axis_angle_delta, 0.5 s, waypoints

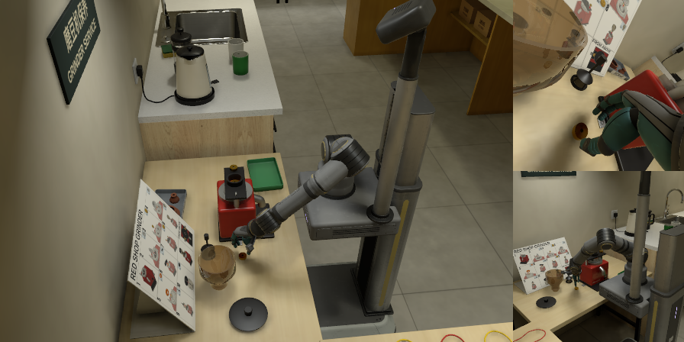R 403 173 50, 0 0 -100, 67 -74 0, 42, tips 12 12 104, 21 66 105, 5 67 105. Base. Camera 433 1270 1252, -6 -78 -62, -100 8 -1

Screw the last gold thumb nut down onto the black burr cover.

position: 0.1 -0.1 -3.6; rotation: -0.12 -0.05 -0.99 0.5; gripper: 2.5; thumb: 0.0 0.8 0.0; index: -0.1 -0.9 0.0; middle: 0.0 -0.9 0.0
base: 0.1 0.0 0.0
